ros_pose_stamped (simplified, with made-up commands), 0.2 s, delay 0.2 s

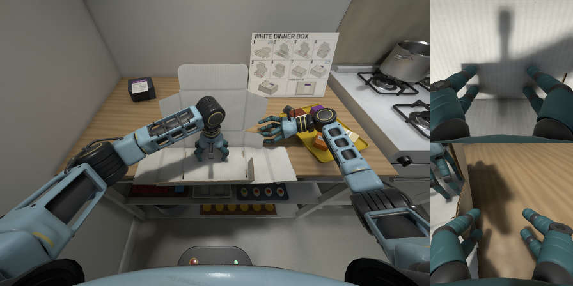R 572 -200 881, 21 86 -47, 95 -29 -10, 62, tips 19 -38 131, 19 40 131, -19 40 131, -19 -40 131. L 469 10 856, 0 0 -100, 0 100 0, 74, tips 19 46 131, 19 -44 131, -19 -46 131, -19 45 131. Base. Head 0 52. Camera 125 -3 1373, 62 0 -79, 0 -100 0
right_pose: {position: {x: 0.5717, y: -0.2002, z: 0.8809}, orientation: {x: -0.704, y: -0.491, z: -0.384, w: 0.340}}
right_gripper: {position: 0.0618}
right_thumb: {thumb_x: 0.0191, thumb_y: -0.0384, thumb_z: 0.1311}
right_index: {index_x: 0.0186, index_y: 0.0396, index_z: 0.1310}
right_middle: {middle_x: -0.0186, middle_y: 0.0398, middle_z: 0.1309}
right_ring: {ring_x: -0.0186, ring_y: -0.0399, ring_z: 0.1312}
left_pose: {position: {x: 0.4691, y: 0.0098, z: 0.8565}, orientation: {x: 0.001, y: 1.000, z: 0.000, w: 0.000}}
left_gripper: {position: 0.0740}
left_thumb: {thumb_x: 0.0186, thumb_y: 0.0457, thumb_z: 0.1310}
left_index: {index_x: 0.0186, index_y: -0.0445, index_z: 0.1308}
left_middle: {middle_x: -0.0186, middle_y: -0.0459, middle_z: 0.1309}
left_ring: {ring_x: -0.0186, ring_y: 0.0448, ring_z: 0.1309}
base: {forward: 0.0000, left: 0.0000, turn_left: 0.000}
head: {pan: -0.002, tilt: 0.908}

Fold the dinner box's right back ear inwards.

right_pose: {position: {x: 0.5297, y: -0.1530, z: 0.8826}, orientation: {x: -0.619, y: -0.513, z: -0.408, w: 0.434}}
right_gripper: {position: 0.0775}
right_thumb: {thumb_x: 0.0183, thumb_y: -0.0492, thumb_z: 0.1312}
right_index: {index_x: 0.0186, index_y: 0.0449, index_z: 0.1311}
right_middle: {middle_x: -0.0186, middle_y: 0.0450, middle_z: 0.1309}
right_ring: {ring_x: -0.0186, ring_y: -0.0452, ring_z: 0.1312}
left_pose: {position: {x: 0.4698, y: 0.0119, z: 0.8452}, orientation: {x: -0.001, y: 1.000, z: -0.001, w: 0.000}}
left_gripper: {position: 0.0724}
left_thumb: {thumb_x: 0.0193, thumb_y: 0.0457, thumb_z: 0.1319}
left_index: {index_x: 0.0186, index_y: -0.0419, index_z: 0.1321}
left_middle: {middle_x: -0.0186, middle_y: -0.0475, middle_z: 0.1313}
left_ring: {ring_x: -0.0186, ring_y: 0.0454, ring_z: 0.1312}
base: {forward: -0.0002, left: 0.0003, turn_left: 0.000}
